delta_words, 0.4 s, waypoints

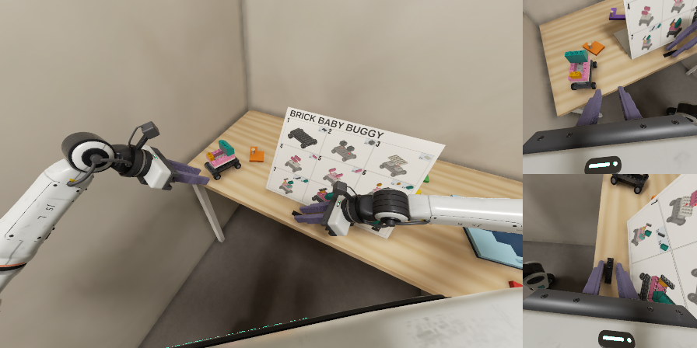R 134 521 287, -54 76 35, 54 0 84, 29. L -189 405 354, 46 77 45, 69 0 -72, 39. Base. Head -9 48. Camera 539, 0 74 67, 100 0 0

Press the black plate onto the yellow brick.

R close 29 L right 0 B500500500
